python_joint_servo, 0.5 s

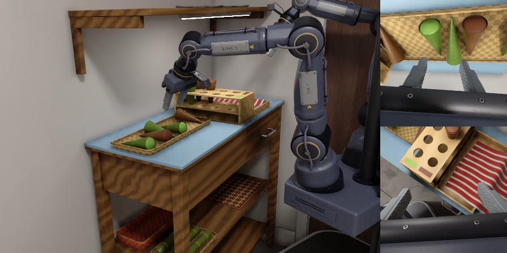R joints -62 15 -26 73 6 73 -27, 413 42 251, 29 51 -81, 87 -49 0, 110. L joints 28 -5 -11 86 4 64 145, 382 504 121, 49 1 -87, -16 98 -8, 53. Torso joints 264. Base. Camera -595 1133 412, 78 -55 -30, -59 -81 -2
right.servo_j([-1.081, 0.254, -0.452, 1.277, 0.101, 1.274, -0.463])
right.gripper.move(0.110)
left.servo_j([0.483, -0.095, -0.196, 1.508, 0.063, 1.110, 2.535])
left.gripper.move(0.053)
torso.move(0.264)
base.move(0.000, 0.000, 0.000)

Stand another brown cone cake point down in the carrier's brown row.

left.servo_j([0.527, -0.018, -0.195, 1.494, -0.152, 1.123, 2.774])
